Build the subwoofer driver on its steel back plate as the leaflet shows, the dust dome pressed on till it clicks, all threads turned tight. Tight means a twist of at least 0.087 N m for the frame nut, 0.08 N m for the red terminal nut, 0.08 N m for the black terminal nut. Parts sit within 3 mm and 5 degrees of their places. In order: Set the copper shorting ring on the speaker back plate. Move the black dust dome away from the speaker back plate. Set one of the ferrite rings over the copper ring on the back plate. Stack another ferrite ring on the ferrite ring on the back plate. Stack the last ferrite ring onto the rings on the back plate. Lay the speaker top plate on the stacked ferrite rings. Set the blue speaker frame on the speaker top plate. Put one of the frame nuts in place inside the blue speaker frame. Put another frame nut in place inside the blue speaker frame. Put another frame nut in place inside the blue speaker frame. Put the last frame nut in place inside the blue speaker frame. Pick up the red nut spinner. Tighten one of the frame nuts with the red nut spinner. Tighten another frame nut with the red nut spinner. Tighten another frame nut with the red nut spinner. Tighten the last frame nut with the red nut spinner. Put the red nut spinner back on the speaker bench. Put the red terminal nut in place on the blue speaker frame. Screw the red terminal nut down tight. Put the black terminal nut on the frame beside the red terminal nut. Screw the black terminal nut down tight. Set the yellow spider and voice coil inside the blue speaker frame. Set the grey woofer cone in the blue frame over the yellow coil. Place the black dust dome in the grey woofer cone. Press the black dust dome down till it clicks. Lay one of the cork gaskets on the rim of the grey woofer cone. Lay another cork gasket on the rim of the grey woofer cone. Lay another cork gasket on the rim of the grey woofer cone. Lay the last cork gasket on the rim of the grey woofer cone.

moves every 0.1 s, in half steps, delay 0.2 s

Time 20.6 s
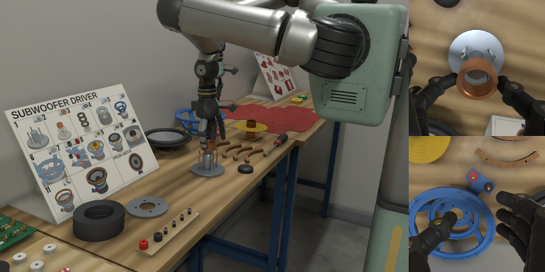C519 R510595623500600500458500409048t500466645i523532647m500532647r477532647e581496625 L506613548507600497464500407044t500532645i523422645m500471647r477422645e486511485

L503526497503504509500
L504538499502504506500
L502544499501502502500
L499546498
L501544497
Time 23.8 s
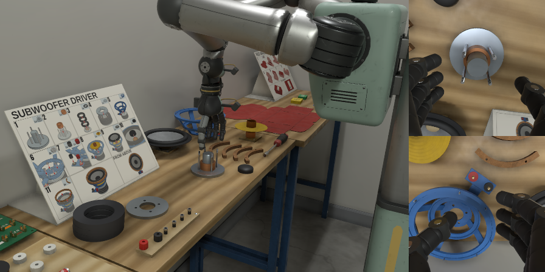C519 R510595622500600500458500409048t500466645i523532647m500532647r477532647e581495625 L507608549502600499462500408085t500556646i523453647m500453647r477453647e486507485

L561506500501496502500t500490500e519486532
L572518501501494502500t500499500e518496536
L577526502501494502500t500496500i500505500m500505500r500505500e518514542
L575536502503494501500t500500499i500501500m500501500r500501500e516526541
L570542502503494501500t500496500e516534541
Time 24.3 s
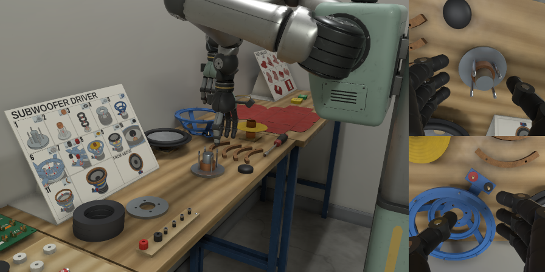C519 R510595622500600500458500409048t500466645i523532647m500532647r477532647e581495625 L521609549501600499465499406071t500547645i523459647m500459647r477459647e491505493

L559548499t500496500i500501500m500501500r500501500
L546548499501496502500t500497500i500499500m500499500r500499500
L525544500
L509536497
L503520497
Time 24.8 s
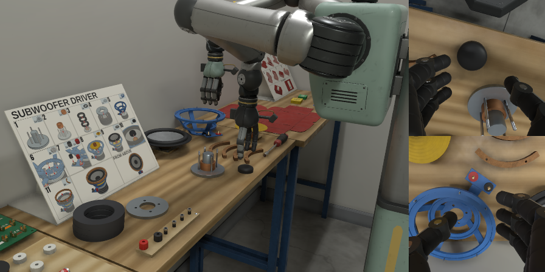C519 R510595623500600500458500409048t500466645i523532647m500532647r477532647e580495625 L537622550500600499469499405066t500543645i523460647m500460647r477460647e495515503

hold
hold
hold
hold
hold
L501518502502500499500
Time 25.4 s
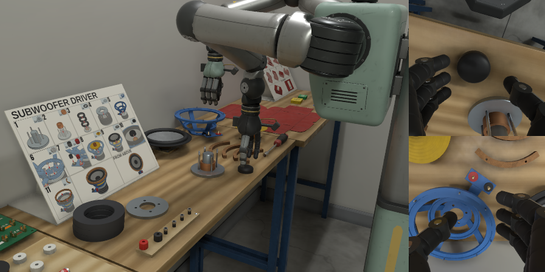C519 R510595622500600500458500409048t500466645i523532647m500532647r477532647e580495625 L538626550500600500469500405066t500543645i523460647m500460647r477460647e495517503

L501538504501500497500
L503538501
L502526499
L501512497
hold
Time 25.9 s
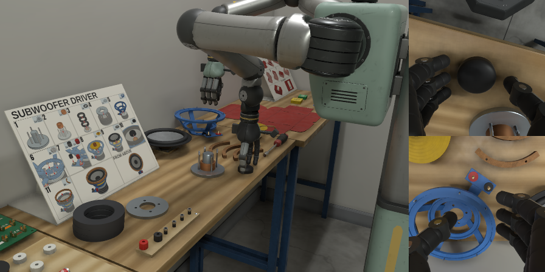C519 R510595623500600500458500409048t500466645i523532647m500532647r477532647e580495625 L538633551501600500469500405066t500543645i523460647m500460647r477460647e496523504

hold
L501500497
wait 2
Lt500496500i500503500m500503500r500503500
Lt500493500i500507500m500507500r500507500
Lt500490500i500510500m500510500r500510500
Lt500488500i500512500m500512500r500512500
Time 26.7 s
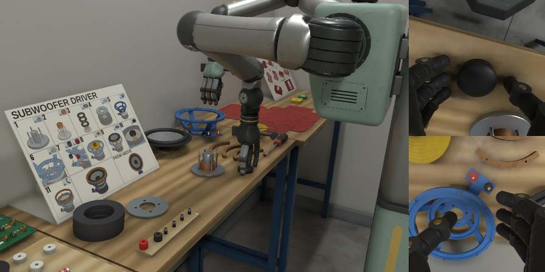C519 R510595623500600500458500409048t500466645i523532647m500532647r477532647e580495625 L538634551501600500469500405062t500540645i523462647m500461647r477462647e496523504

Lt500497500i500501500m500501500r500501500
Lt500494499i500502499m500503499r500502499
Lt500492498i500502499m500504499r500502499
Lm500505499
Lt500492499i500504500m500507499r500504500
Lt500493499m500508499
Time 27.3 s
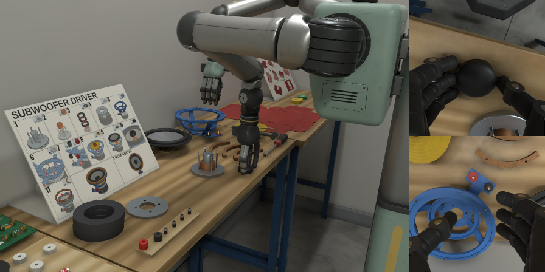C519 R510595622500600500458500409048t500466645i523532647m500532647r477532647e580495625 L538634551501600500469500405047t500532645i523470646m500467647r477471646e496523504

Li500503500m500509499r500503500
Lt500493499m500510499
Lt500492499i500502500r500502500
hold
L501494497
L499476496e502480499
L494458489
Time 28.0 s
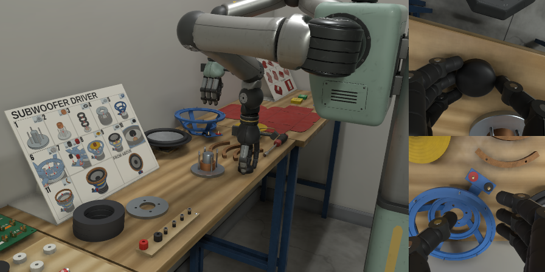C519 R510595622500600500458500409048t500466645i523532647m500532647r477532647e580495625 L538633551501600500469500405046t500531645i523475646m500467647r477474646e496523504

L480454465
L462462437
L447474417
L439484407e456476407
L441494406e461480403
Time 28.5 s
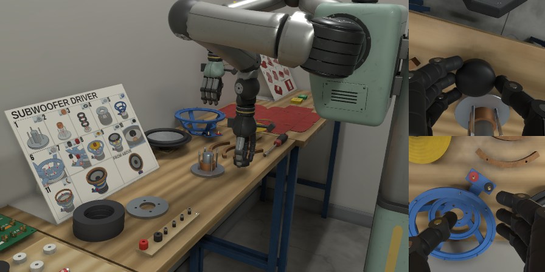C519 R510595623500600500458500409048t500466645i523532647m500532647r477532647e580495625 L530624539500600500469501405046t500531645i523475646m500467647r477474646e488515491

L443500407e466488400
L443508407
L445514411
L454524427
L468534448
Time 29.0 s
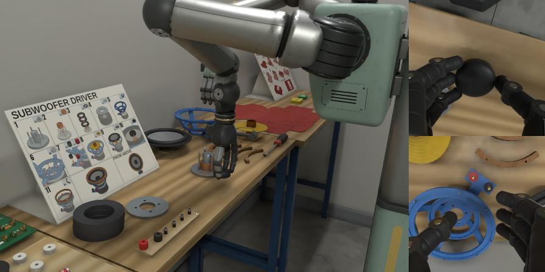C519 R510595622500600500458500409048t500466645i523532647m500532647r477532647e581496625 L513625514501600501469501405046t500531645i523475646m500467647r477474646e479513463

L484538472
L497536492e497518503
L501520502e499510509
L503506501
hold
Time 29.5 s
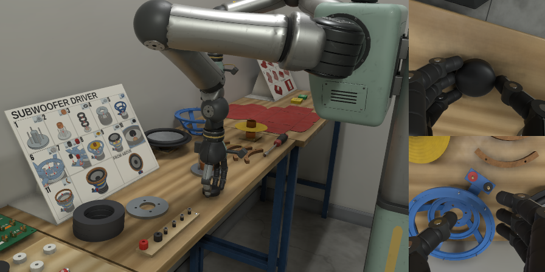C519 R510595622500600500458500409048t500466645i523532647m500532647r477532647e580495625 L508634507500600500469500405046t500531645i523475646m500467647r477474646e478518456

hold
hold
hold
hold
L503498501
hold
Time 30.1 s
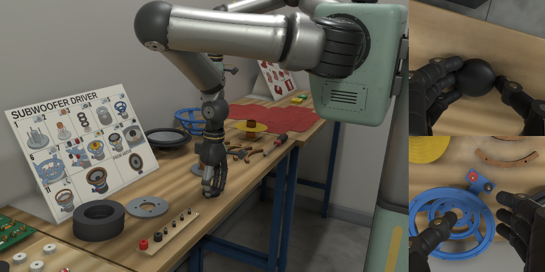C519 R510595622500600500458500409048t500466645i523532647m500532647r477532647e580495625 L509634508500600500470500405046t500531645i523475646m500467647r477474646e478518456

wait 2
Lt500496499m500506499
Lt500501500m500501500r500501500
Li500499500m500499500r500499500
hold
Lt500501500i500498500m500499500r500498500
Li500498500m500499500r500498500
Lt500505500i500494500m500495500r500494500
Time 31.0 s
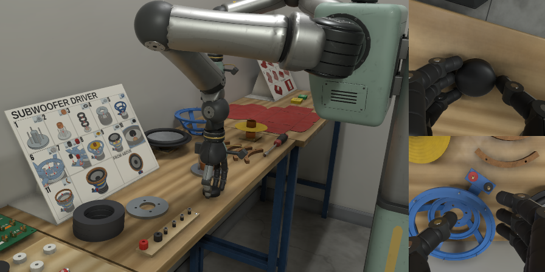C519 R510595622500600500458500409048t500466645i523532647m500532647r477532647e580495625 L509634508500600500470500405050t500532645i523474646m500465647r477473646e478518457

Lt500508500i500489500m500492500r500489500
Lt500511499i500486500m500490499r500487500
Lt500509499i500488500r500489500
Lt500506500m500496500r500493500
Lm500499500
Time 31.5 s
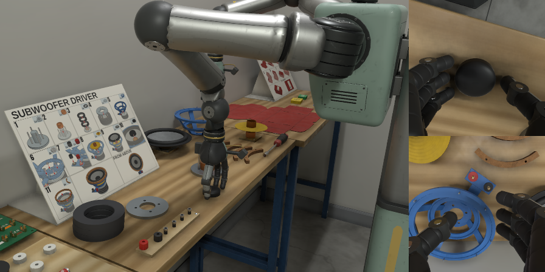C519 R510595622500600500458500409048t500466645i523532647m500532647r477532647e580495625 L509634508500600500470500405068t500542645i523460646m500456646r477461646e478518457

Lm500501500
Lm500503500
Lm500502500
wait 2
L501476497t500503500i500496500m500497500r500496500
L499454496t500507500i500493500m500494500r500493500
L490442489500502500500t500510500i500490500m500490500r500490500
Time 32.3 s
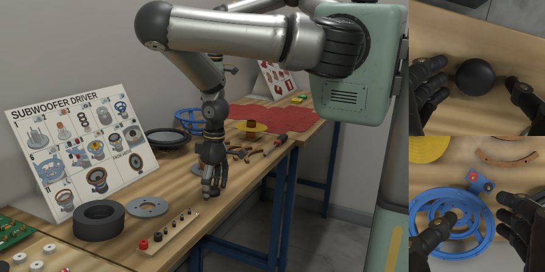C519 R510595622500600500458500409048t500466645i523532647m500532647r477532647e580496625 L509633508500600500470500405071t500545645i523457646m500456647r477457646e478517456

L477438480t500512500i500489500m500489500r500489500
L456440464500502500500t500513500i500488500m500488500r500488500e509454434
L440450448499504498500t500513500i500488500m500489500r500488500e514462417
L429458440499506498500t500512500i500489500m500489500r500488500e519476411
L421464434500506500500t500513499i500491500m500490500r500490500e523484406
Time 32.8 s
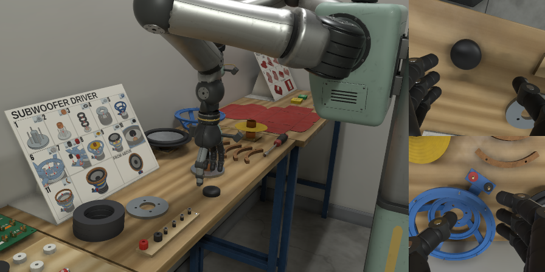C519 R510595622500600500458500409048t500466645i523532647m500532647r477532647e580495625 L501617502500600501468501405099t500558645i523442647m500442647r477443647e480505440

L418470433498506501500t500510500i500490500
L418476433498506501500t500506501i500492500m500493500r500493500
L416480433500506500500t500503501m500495500
L416484433500508500500t500503500e520522440
L418488431498508501500r500499500e515522457
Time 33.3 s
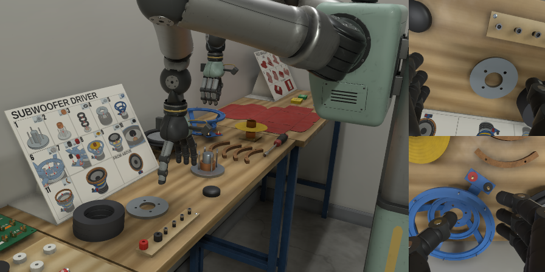C519 R510595622500600500458500409048t500466645i523532647m500532647r477532647e580495625 L478609484501600501462501408126t500573645i523426646m500428647r477428647e487504417

L416492431498506501500e513512468
L416498433499506503500e509504482
L419504436499506503500
L425510441500506500500
L436518448500504500500
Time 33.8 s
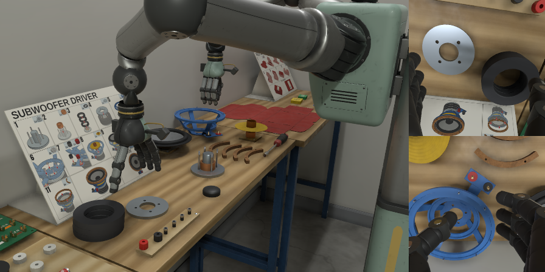C519 R510595622500600500458500409048t500466645i523532647m500532647r477532647e580495625 L454608465500600500456500410126t500576645i523426646m500426647r477426647e491508407

L456526464e490526508
L477530480499502503500
L493520492
hold
L503498501
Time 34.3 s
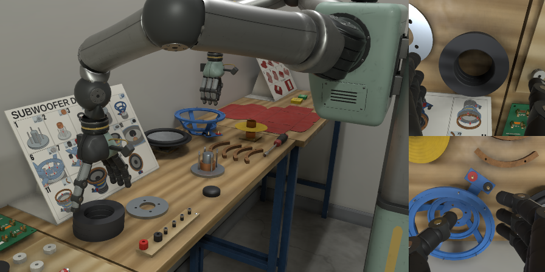C519 R510595622500600500458500409048t500466645i523532647m500532647r477532647e580495625 L441614455500600500453500412126t500576645i523426646m500426647r477426647e489513407

hold
L503502501
L501516508
L498530513
L498536513e486528520
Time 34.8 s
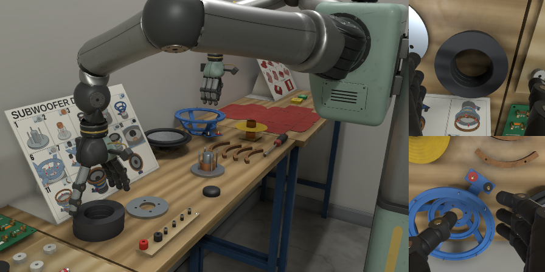C519 R510595622500600500458500409048t500466645i523532647m500532647r477532647e580495625 L440615455500600500453500412126t500576645i523426646m500426647r477426647e489513408

L499538511
L502534506
L503524501
L502512499502500499500
hold
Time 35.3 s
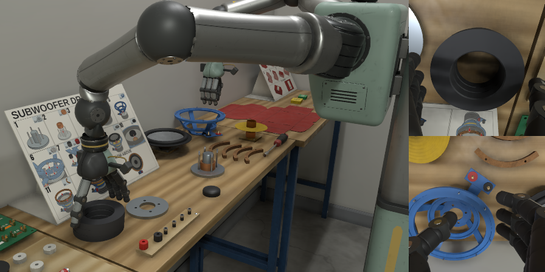C519 R510595622500600500458500409048t500466645i523532647m500532647r477532647e580495625 L440625458500600500453500412126t500576645i523426646m500426647r477426647e486519412

hold
hold
hold
L504496501
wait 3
Lt500496500i500504500m500503500r500504500
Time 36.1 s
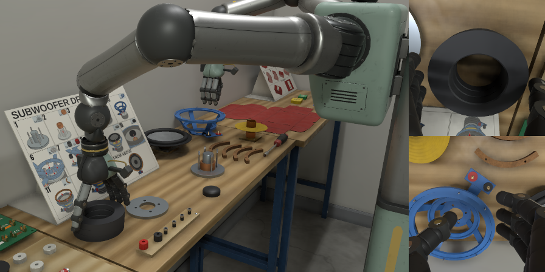C519 R510595622500600500458500409048t500466645i523532647m500532647r477532647e580495625 L440626458500600500453501412126t500576645i523426646m500426647r477426647e486519411

Lt500493500i500507500m500507500r500507500
Lt500490500i500510500m500510500r500510500
Lt500490500i500510500m500510500r500510500
Lt500498500i500511500m500510500r500510500
Lt500504500i500511500m500499500r500510500
Lt500496502i500501500m500503501r500501500
Lt500480504i500502501m500506502r500502501
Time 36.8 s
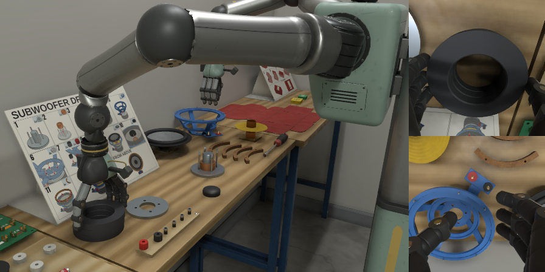C519 R510595622500600500458500409048t500466645i523532647m500532647r477532647e580495625 L440627458500600500453501412116t500570645i523440647m500436646r477440647e486519411

Lt500466505i500507502m500515503r500506502
Lt500467503i500512502m500516502r500511502
Lt500468502i500516502m500520502r500516502
Li500517502m500521502
hold
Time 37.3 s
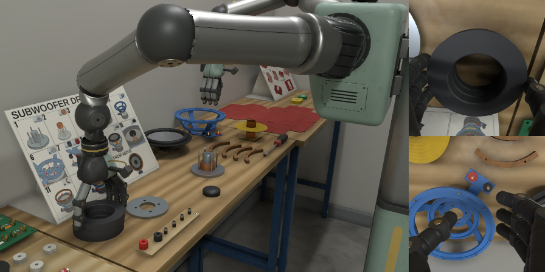C519 R510595622500600500458500409048t500466645i523532647m500532647r477532647e580495625 L440626458500600500453500412114t500567646i523439647m500435647r477440647e486519411

Lr500516501
hold
L505484503
L509460508
L520442529
L542434556501498502500
L557442576
L563454586498498501500e484476541
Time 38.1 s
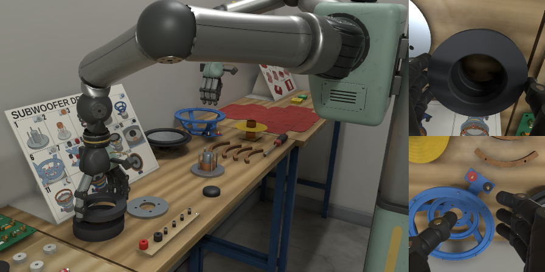C519 R509595622500600500458500409048t500466645i523532647m500532647r477532647e581495625 L443619462500600501453501411114t500567646i523440647m500436647r477440647e487515411

L567464591e480476553
L567468593500496500500e480484553
L569474591e480486560
L568478589502498499500e481484570
L569480591502496499500e484470579
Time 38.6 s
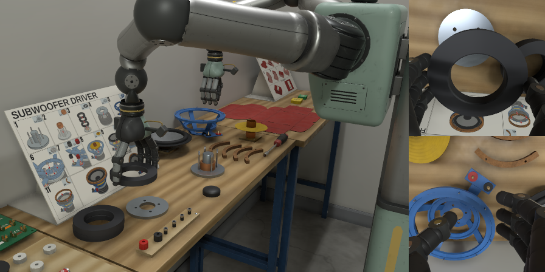C519 R510595622500600500458500409048t500466645i523532647m500532647r477532647e580495625 L460608487500600500456500410114t500567646i523440647m500436647r477440647e483510423

L569484593e487470587
L569486591500498500500e489484592
L569488593500496500500e491496592
L567490591503496501500e497496592
L569494593e503498596
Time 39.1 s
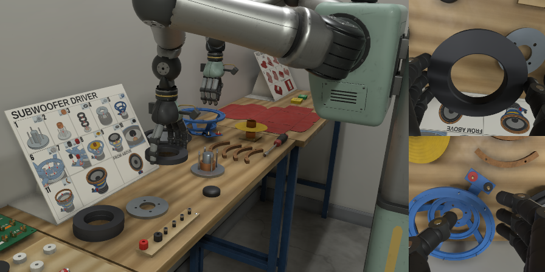C519 R510595622500600500458500409048t500466645i523532647m500532647r477532647e580495625 L480605512500600500458501409114t500567646i523440647m500436647r477440647e480505446

L569496593502498499500e507506601
L569502591e513508601
L565508586502498499500e518512597
L557516574e521518586
L541524552e518522566
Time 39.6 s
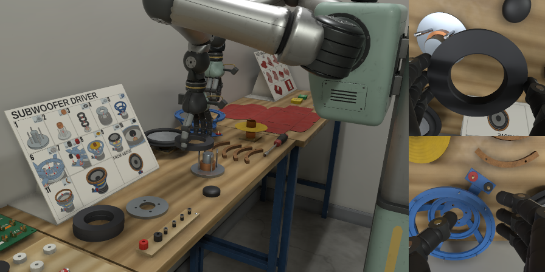C519 R510595622500600500458500409048t500466645i523532647m500532647r477532647e581495625 L499606538501600501461501408114t500567646i523440647m500436647r477440647e483506474

L521532525e508526535
L506524506e500522513
L501508496e499512503
L501498496e500502500
Le500500500
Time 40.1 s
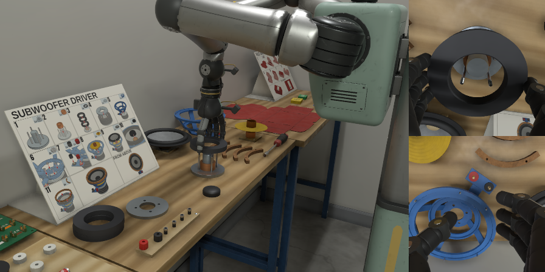C519 R510595623500600500458500409048t500466645i523532647m500532647r477532647e580495625 L506613548501600501461502408114t500567646i523440647m500436647r477440647e485511483

hold
L501502497
L500516500497498499500
L500530500497498497500
L502542499
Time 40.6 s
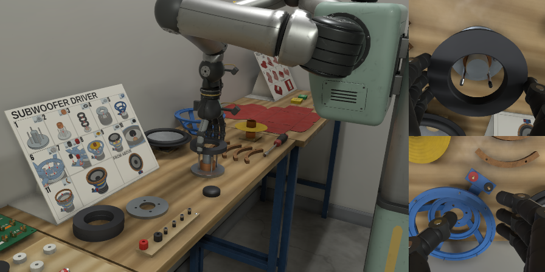C519 R510595623500600500458500409048t500466645i523532647m500532647r477532647e581495625 L506614548501600502461502408114t500567646i523440647m500436647r477440647e485513484

L501548497
L501550497e501530510
L502542499e504524511
L502532499e503520509
L501516497t500469502i500515501m500521502
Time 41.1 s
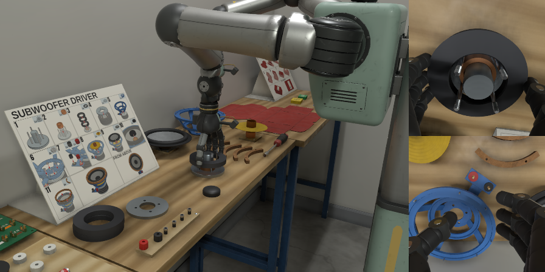C519 R510595623500600500458500409048t500466645i523532647m500532647r477532647e581496625 L506628549502600500462501407114t500567645i523440647m500436647r477440647e485521487

L501504497
hold
L501498497500502500500
hold
hold
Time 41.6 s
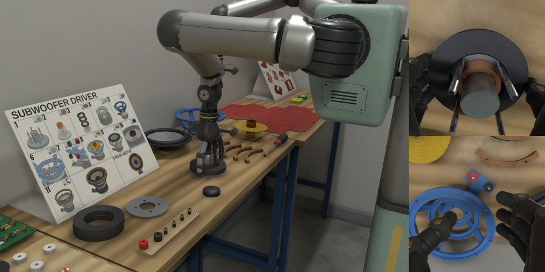C519 R510595622500600500458500409048t500466645i523532647m500532647r477532647e581496625 L506631549502600501462501407114t500567645i523440647m500436647r477441647e485523487

L501502497t500485503i500507501m500510502r500507501
Lt500500501i500500501m500500501r500500501
Lt500501500i500499500m500499500r500499500
hold
Li500499500m500499500r500499500
Lt500500501i500499500r500499500
Lt500504500i500495500m500495500r500495500
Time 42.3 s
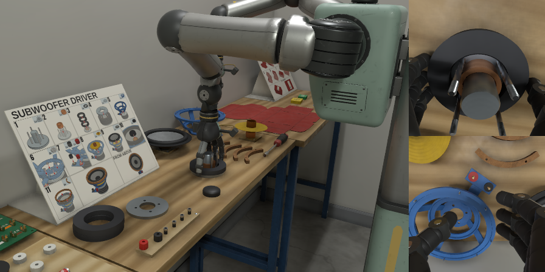C519 R510595623500600500458500409048t500466645i523532647m500532647r477532647e581496625 L506632549502600500461501408119t500570645i523438647m500434646r477438647e485523487

L501498497t500506500i500491500m500493500r500491500
Lt500506500i500493501r500489500
Lt500503500i500493500r500493500
Lr500497500
Lt500499500
hold
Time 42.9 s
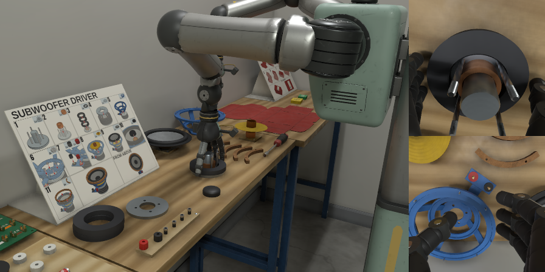C519 R510595623500600500458500409048t500466645i523532647m500532647r477532647e581496625 L506632549502600500461501408126t500576645i523427647m500426646r477426647e485523487

hold
hold
hold
L501500496
L500500494
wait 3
L501472497500498500500
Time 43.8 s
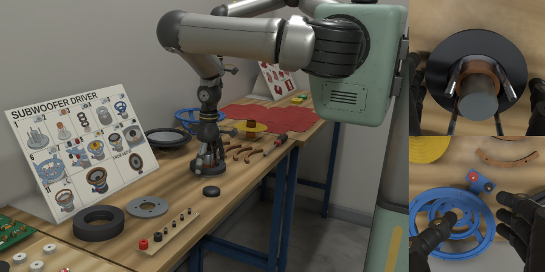C519 R510595622500600500458500409048t500466645i523532647m500532647r477532647e581496625 L506632548502600500461501408126t500576645i523426647m500426646r477426647e485523487

L498444494
L487422479500494500500
L476414462500488500500
L457422436500484500500e481450426
L445438417498482501500e483454413
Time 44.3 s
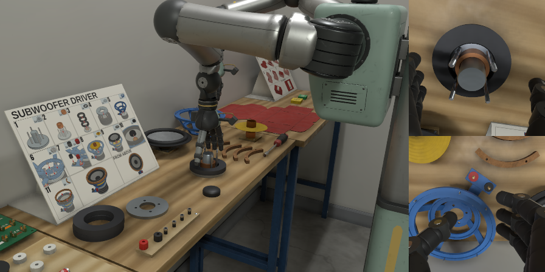C519 R510595623500600500458500409048t500466645i523532647m500532647r477532647e581496625 L503616545502600501466501406126t500576645i523426647m500426646r477426647e483514479

L437454407498478501500e486462403
L433466400498476501500e495462403
L433476400500476500500e500470401
L433486400500474500500e502490400
L432492398498474501500e504504406
